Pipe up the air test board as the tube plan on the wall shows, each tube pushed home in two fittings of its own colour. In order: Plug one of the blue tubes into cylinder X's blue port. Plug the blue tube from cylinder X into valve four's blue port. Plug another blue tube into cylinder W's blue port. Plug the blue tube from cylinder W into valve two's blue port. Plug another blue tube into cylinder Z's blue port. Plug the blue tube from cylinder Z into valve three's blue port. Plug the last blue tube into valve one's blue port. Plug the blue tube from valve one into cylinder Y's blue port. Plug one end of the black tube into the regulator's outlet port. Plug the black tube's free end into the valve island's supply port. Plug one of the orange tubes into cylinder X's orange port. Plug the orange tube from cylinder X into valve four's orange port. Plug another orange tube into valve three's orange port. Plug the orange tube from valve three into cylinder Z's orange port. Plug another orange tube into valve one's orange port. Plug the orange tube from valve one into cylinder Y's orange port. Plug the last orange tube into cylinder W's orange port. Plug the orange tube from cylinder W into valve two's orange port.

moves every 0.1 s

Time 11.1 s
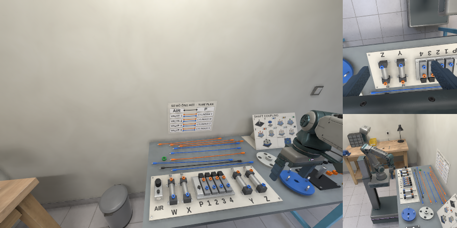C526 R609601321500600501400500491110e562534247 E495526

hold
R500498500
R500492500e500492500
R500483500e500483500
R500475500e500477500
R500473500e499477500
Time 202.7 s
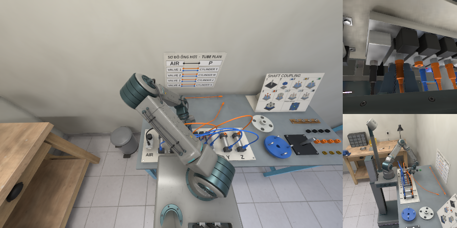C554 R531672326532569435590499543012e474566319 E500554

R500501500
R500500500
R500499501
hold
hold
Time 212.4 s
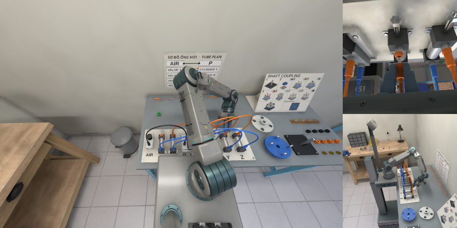C554 R589668333500571430600501501012e517581353 E500554

R500507500
R500507500
R500508500
R500510499
R500512498
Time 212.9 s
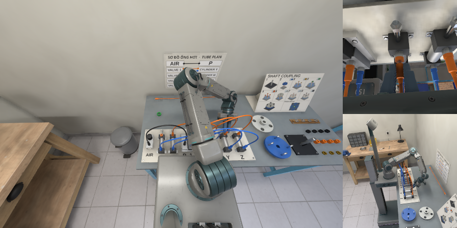C554 R589671333500571429600501501012e518583354 E500554

R500514498
R500515497
R500513497
R500512497
R500509498
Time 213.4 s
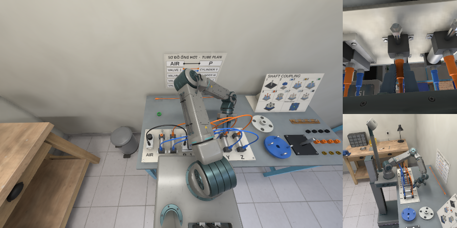C554 R590672333500570429600501501012e518585355 E500554

R500505499
R500502499
R500501500
hold
R500500500
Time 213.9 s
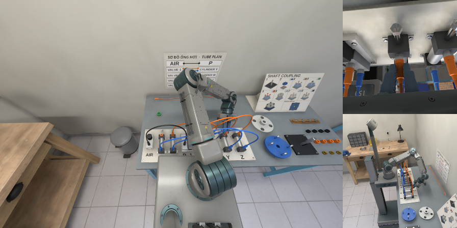C554 R589672333500571429600501501012e518584354 E500554

hold
hold
R500500499500500500512
hold
hold
hold
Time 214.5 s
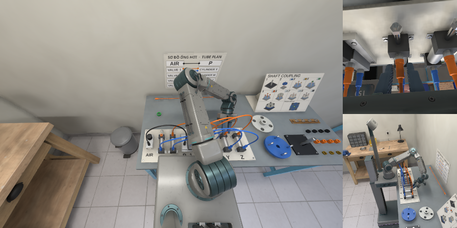C554 R589672333500571429600501501024e517584354 E500554

R500499504
R500497510
R500491520
R500482530500499500500
R499468537502494500503
